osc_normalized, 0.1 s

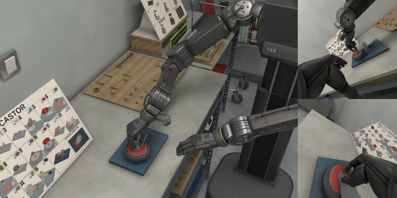R 619 -380 71, 0 -1 -100, 84 -54 0, 1, tips 11 29 105, 17 48 106, 5 38 59, -8 34 52, -18 34 48. L 589 -168 116, 12 -27 -96, -41 87 -29, 81, tips 13 10 103, 18 -89 104, 3 -90 105, -11 -90 102, -24 -88 86. Base. Camera 1316 101 938, -68 -41 -61, -52 85 0

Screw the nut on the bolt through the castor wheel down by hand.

[0.000, 0.000, 0.000, 0.000, 0.000, 0.000, 1.00, -0.001, 0.008, -0.008, 0.000, 0.000, 0.000, 0.000, 0.000, 0.000, 0.000, 0.000, 0.000, 0.000, 0.000, 0.000, 0.000, 0.000, 0.000, 0.000, 0.000, 0.000, -1.00, 0.000, 0.000, 0.000, 0.000, 0.000, 0.000, 0.000, 0.000, 0.000, 0.000, 0.000, 0.000, 0.000, 0.000, 0.000, 0.000, 0.000, 0.000]
